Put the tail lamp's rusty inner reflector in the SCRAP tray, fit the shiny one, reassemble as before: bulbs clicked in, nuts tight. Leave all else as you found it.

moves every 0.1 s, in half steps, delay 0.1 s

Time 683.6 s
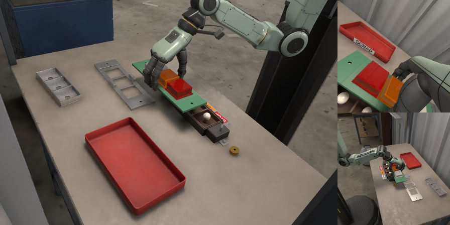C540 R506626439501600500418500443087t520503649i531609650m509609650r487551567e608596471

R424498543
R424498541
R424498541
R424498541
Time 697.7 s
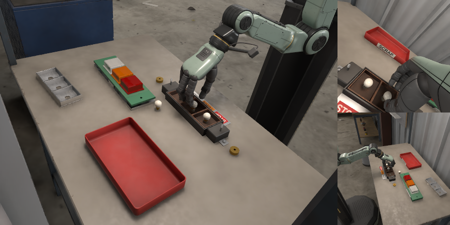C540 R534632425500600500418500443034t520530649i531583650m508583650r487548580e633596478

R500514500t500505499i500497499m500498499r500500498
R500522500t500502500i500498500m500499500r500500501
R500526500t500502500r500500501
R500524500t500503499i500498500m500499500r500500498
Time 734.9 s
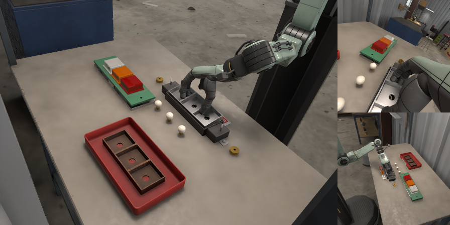C540 R533636425480597490443496582065t519514649i531597650m507598649r486552568e620597473

R504492502488500517500
R502494502493500511500t502520498i499495500
Ri499498500m500489498
R498498500
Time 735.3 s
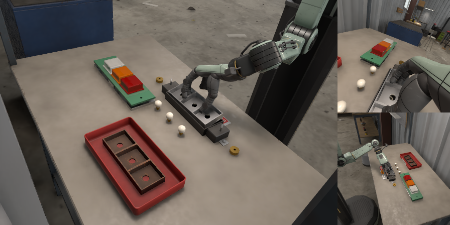C540 R534635425472595485443496582061t519515649i531592649m507600650r486552568e623597477

hold
R500498500500500502500
R500502500502500504500
R502506500505500507500
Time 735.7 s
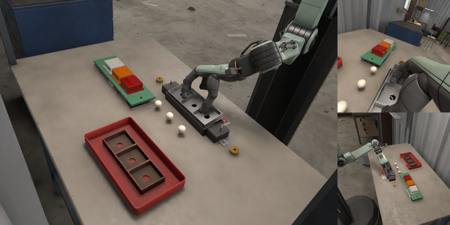C540 R534636424470594485443495582061t520515649i531592649m507600650r486552568e624596477

hold
R500500500502500502500
hold
hold
R500500502t500509499i500499500m501494499
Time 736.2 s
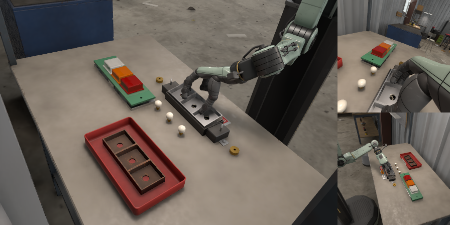C540 R534636424468594487443492581061t520515649i531592649m507600650r486552568e624596478

Rt499500500i500501500m500499500
Rt500499500m500501500
hold
Rt501500500i500502500m500501500
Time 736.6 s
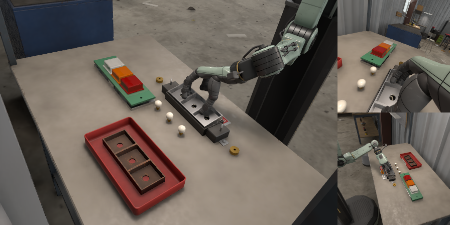C540 R534636425468594487443492582065t519513649i531593649m507601650r486552568e624596478

Ri500502500m500501500
Rt500496500i500506500m500505500r500500501
Rt500493500i500511500m500507500r500498505
Rm501505500r500497508
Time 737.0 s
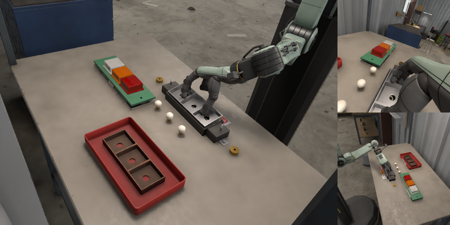C540 R534636425468594487443492582074t520509649i531599650m507606650r486551569e624596478

Rt500497500m501501500r500497508
Rm501499500r500499506
Rt500501500m500498500r500500504
R498500500503502494500
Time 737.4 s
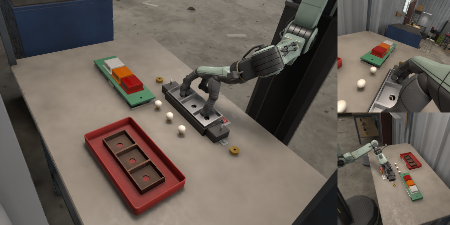C540 R534636425468594487443492582080t520506649i531605649m508607650r486549578e624596478

R496500500508502483500
R494500497511502473500
R494502495513502467500
R494502497513502467500
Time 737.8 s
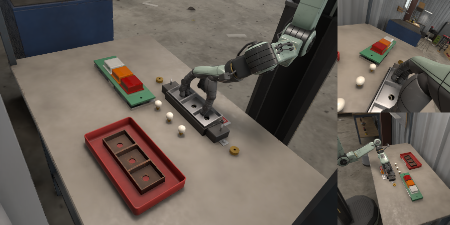C540 R533637425485599495443496582079t520507649i531605649m508606650r486549579e617597470

R494500499511500471500
R496498500508500479500
R498500500
hold
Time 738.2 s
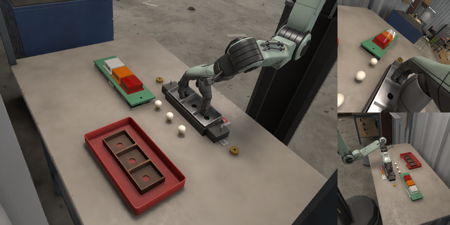C540 R533637425501600501443500582079t520507649i531605649m508606650r486549579e611596463

R502500500500500500500
hold
R498500500502500496500
R498502498505500492500
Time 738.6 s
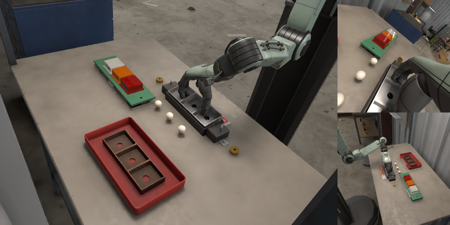C540 R533637425502600501443500582079t520507649i531605649m508606650r486549579e611596463

R498502498505500492500
hold
hold
hold
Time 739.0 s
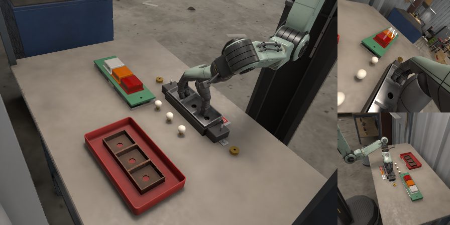C540 R533637425505600504443500582079t520507649i531605649m508606650r486549579e609595461

Rt500503500i500495501m500496500
Rt500507500i500492501m500493500
Rt500510500i500489500m500490500
Rt500511500i500500499m500490500
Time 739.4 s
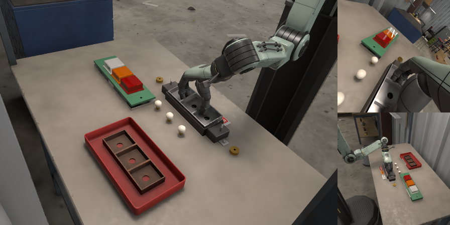C540 R533637425505600504443500582070t520511649i531599650m508600650r486549579e609595461

Rt500503500i500500499m500500499
Rt500510499i499496500m500498499r500500498
Rt501517498i499491500m500494498r500500496
Rt501518499i499490500m500491499
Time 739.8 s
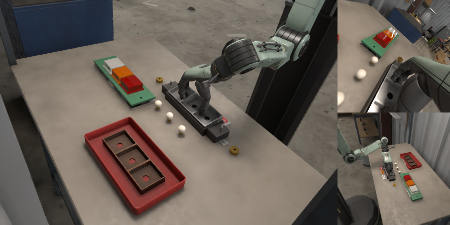C540 R533637425505600504443500582067t520513649i531599650m508600650r486549578e609595461

R502498500498500504500t501520498i499488499m500489498r500500497
R502494500493500509500r500500497
R502490500489500515500r500500497
R504490500488500519500r500501497
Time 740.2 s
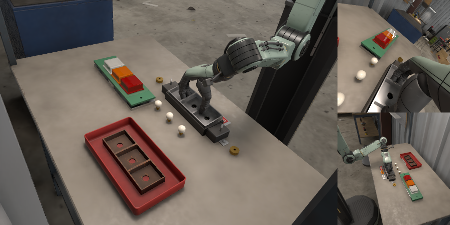C540 R533636424499600499443500582066t520514649i530598650m508598649r487549573e612596464

R504494500491500515500r500501497
hold
Rr500501497
hold
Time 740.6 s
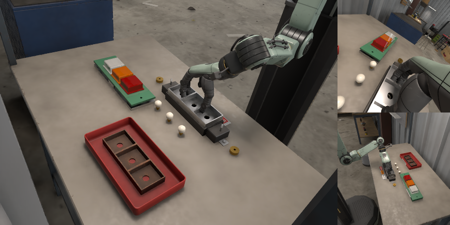C540 R533635424492600495443500582065t520514649i530598650m508599649r486550570e615596467

hold
R502502500495500506500r500501499
R502506502493500509500
R504510502493500509500
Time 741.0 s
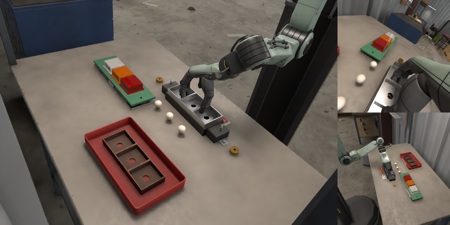C540 R533636424490599493443500582065t519514649i530598650m508598649r486551568e616596468

R504510502493500507500
R502510502495500506500
R500510500
hold
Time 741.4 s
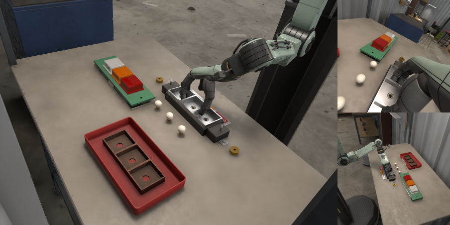C540 R534638425485598489443500582065t519514649i530598650m508598649r486552568e619597472

hold
hold
R500504500
R500510500
R500512500
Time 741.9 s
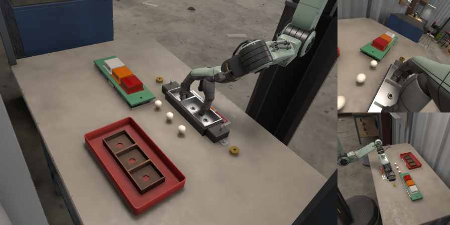C540 R534639425485598489443500582065t519514649i530598650m508598649r486552568e619597472

R500508500
R500504500
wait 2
Rt501510500i500494500m500495500
Rt500499500i500499500m500499500
Ri500501500m500501500
R500502498
Rt500500499i500501500m500501500
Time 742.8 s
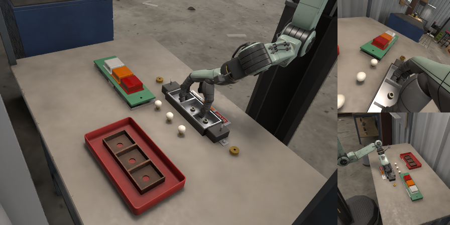C540 R534640425485598489443500582068t519511649i531599650m508599649r486552568e619597472

Rt500499500i500501500m500501500
Rt500496500i500504500m500504500
Ri500504500m500505500
Rt500498500m500505500
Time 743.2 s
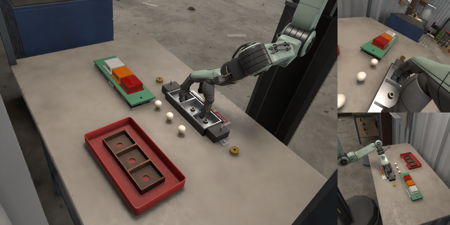C540 R534641424485598489443500582075t519509649i531603650m508602649r486552568e619597472

hold
R498494500i500499500m500503501
R500484502i500499500
R500476502m500499500r500499503
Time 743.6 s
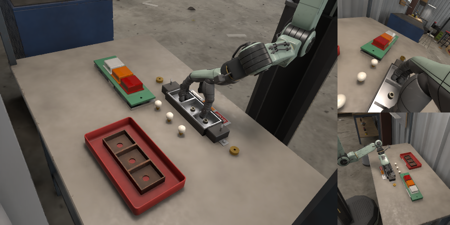C540 R533640424485598489443500582078t519508649i531604650m508606649r486552568e619597472

R500472500m500497500r500498507
R500478498r500497508
R500490500r500498507
Rr500499505
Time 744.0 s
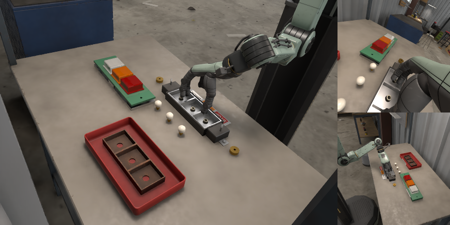C540 R534635425485598489443500582076t519508649i531603650m508604650r487548576e619597471

hold
Rr500500502
R498498496502496500500t500504500i500496500m500497500
R497492492502488500500t500508500i500493500m500493500
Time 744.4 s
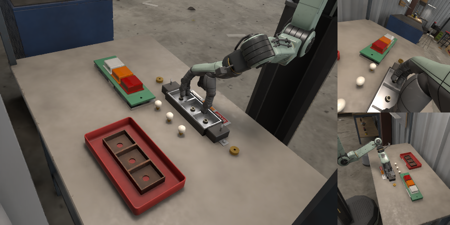C540 R533635425485598489443500582076t519508649i531603650m508603650r487548579e619597471

R495488486502478498500t500510500i500490500m500490500
R494492481504468498500t500511500i500490500m500489500
R490496479504464500500t500511500i500489500m500489500
R490498479504464500500t500510500i500489500m500489500
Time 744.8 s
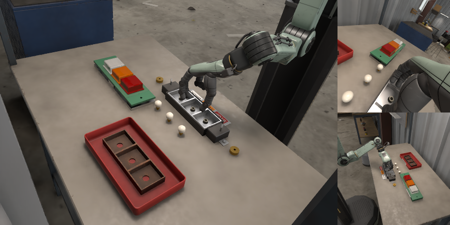C540 R532633420488599489426498567049t519522649i531590650m508590650r487548580e620597472

R492498479504464500500t500509500i500490500m500490500
R492500479504462498500t500508500i500495500m500495500
R490500479504462498500t500503500i500497500m500497500
R490500477504464500500t500499500i500499500m499500500
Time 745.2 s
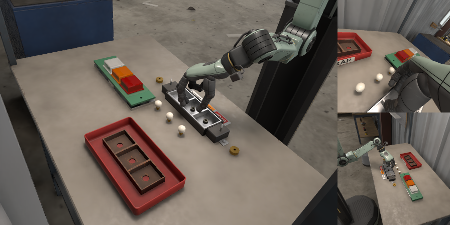C540 R530633416492599490410497543030t520531649i531581650m508581650r487548580e621597474

R492500477504464500500t500503499i500497499m500497499r500500499
R492500479504464500500t500501500i500499500m500499500r500501500
R490498479504464500500t500503500i500499500m500499500
R490498477504464500500t501509498i499496499m500496499r500500498
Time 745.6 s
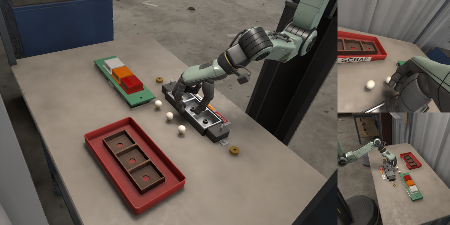C540 R529633411495600492402496520028t520532648i531579650m508579649r486549579e621597474

R492500477504464500500t500501500i500501500m500501500r500499500
R492500477504464498500t500498501
R492500477504464498500
R490500479504464500500
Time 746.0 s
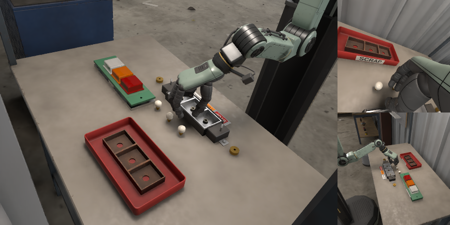C540 R527633406497600494400497492026t520534649i530579650m508580649r487548579e620597473

R490500479504462500500
R492498477502462498500
R492500477504464498500
R492502477504464500500
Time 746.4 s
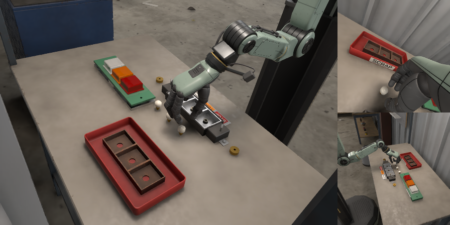C540 R525633401499600498408499461028t520533649i531580650m508580649r487548579e617597470

R492506479502468500500
R493510485502474498500
R497510492502484498500
R498504496500494500500
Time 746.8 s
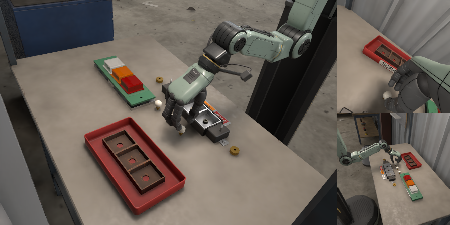C540 R523635398500600500417500444028t520533649i531580650m508580649r487548579e613596468

hold
hold
hold
R500512500t500498499i500502500m500502500
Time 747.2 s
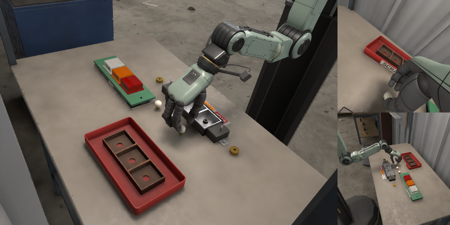C540 R523635397500600500418500443028t520533649i531580650m508580649r487548579e613596468

R500522502
R500526502t500498500
R500524500
R500514500
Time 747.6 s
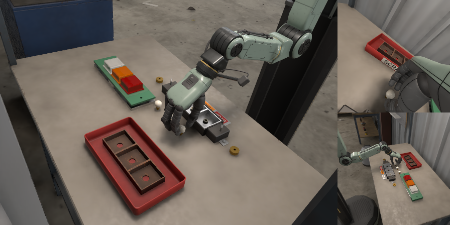C540 R523640398500600500418500443032t520530649i531581650m508582649r487548579e614596469

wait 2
Rt500502500i500499500m500499500
Rt500506500i500496500m500496500
Rt500509500i500492500m500492500
Rt500510500i500490500m500490500
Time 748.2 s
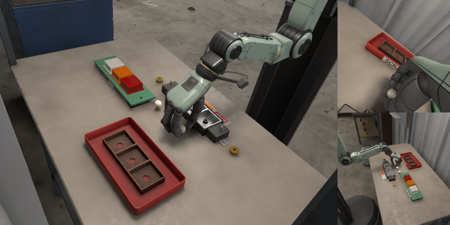C540 R523640398500600500418500443029t520533649i531580650m508581649r487548579e614596469

Rt500504500i500496500m500496500
Rt500499500i500498500m500501500
Rt500505498m500499499r500501500
Rt501511497i499496499m500495498r500501497
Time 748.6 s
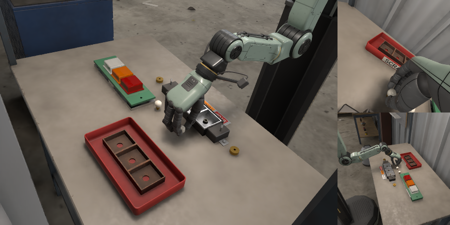C540 R523640398500600500418500443017t520538649i531573650m508575650r487548579e614596469

Rt501512496r500500496
R500490500t501508498r500500496
R500478500i499495498r500500497
R502460500t500508498r500500497
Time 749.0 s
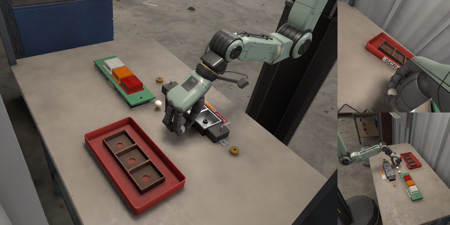C540 R523639398500600500418500443015t520540648i531573650m508574650r487548576e614596469

R506450503r500501497
R528458519t501510498r500501497
R553472535t501511497m499494498r500501497
R570486547t501512497i499495499r500501497
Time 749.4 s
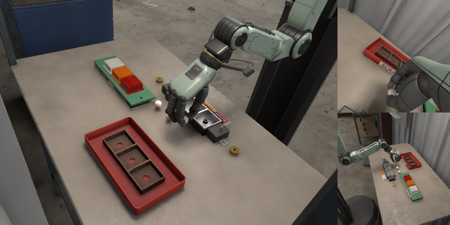C540 R526630399500600499418499443015t520540649i530573650m508574650r486549572e615596469

R574498549i499494498r500501497
R562514542m500494498r500501498
R542526528502500498500r500501498
R521530514r500501499
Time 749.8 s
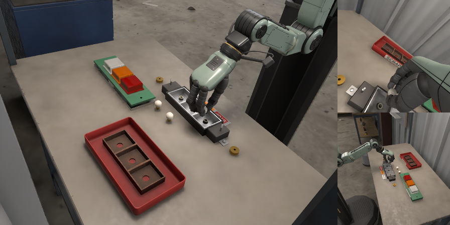C540 R542630410500600499417499443014t520540649i530572650m508574650r486551568e631596481

R506526505
R500516500
hold
hold
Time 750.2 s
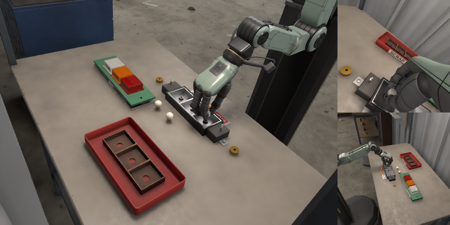C540 R543635411500600500417500444014t520540649i530572649m508574650r486552567e633595482

hold
R502502500
R502506500
R500510500
R500510500
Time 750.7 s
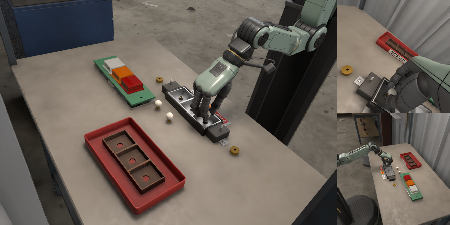C540 R543636411500600500418500443014t520540649i530572649m508574650r486552567e633595483

hold
hold
hold
Rt500509497i500496499m500496498
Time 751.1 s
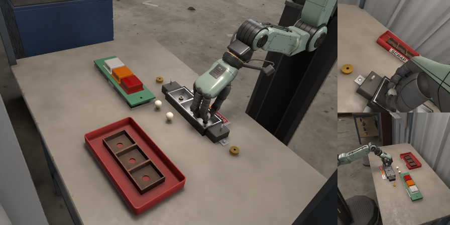C540 R543637411500600500418500443014t520540649i530572649m508574650r486552567e633595483

Rt500503499i500499499m500498499
Rt500499500i500501500m500501500
hold
Rt500499500i500501500m500501500
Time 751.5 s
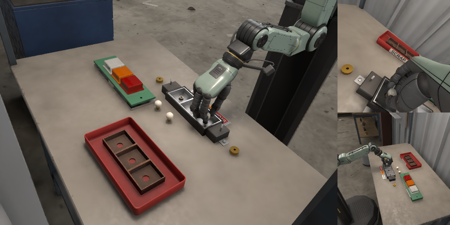C540 R543637411500600500418500443017t519538649i531574649m508575650r486552567e633595483

Ri500501500m500501500
Rt500497500i500503500m500503500
Rt500494500i500505500m500505500r500499504
Rt500495500m500504500r500499506
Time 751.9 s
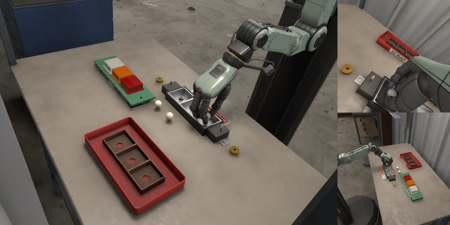C540 R543637411500600500418500443023t519535649i531577649m508578650r486551568e633595483

Rt500498500m500501500r500499506
Rr500499506
R500490500r500499506
R498478498r500498505
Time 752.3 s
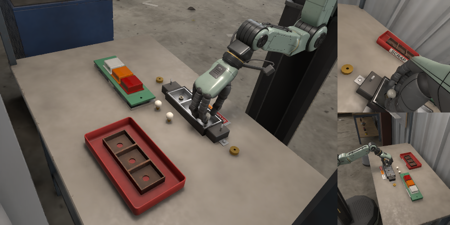C540 R543637411500600500417500443027t519533649i531579649m508579650r487550575e633595483

R485472489r500499503
R472474481
R473490483500500500500
R483508488
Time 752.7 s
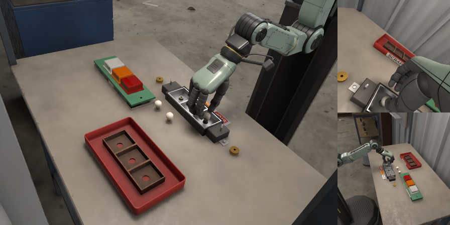C540 R539631408500600500417500444027t519533649i531579649m508579650r487548579e629596480

R494520495
R500522500
R500530500
R498536500
